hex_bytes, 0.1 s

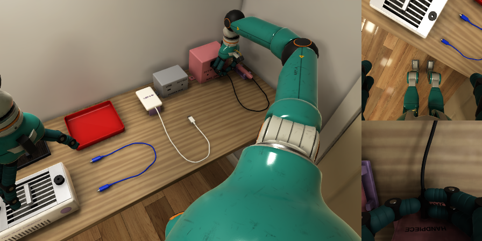R 189 686 836, 0 100 0, -86 0 -51, 6, tips 0 -10 128, 12 11 131, -12 14 131. L -270 443 242, 0 100 1, 54 0 84, 126, tips 0 75 145, 12 -74 147, -12 -74 147. Base. Camera 1503, 0 77 64, 100 0 0

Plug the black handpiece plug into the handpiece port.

7FA8077FA80080680DFFF800800800800800800800800800800800800800800800000800800800800800800800800800800800800
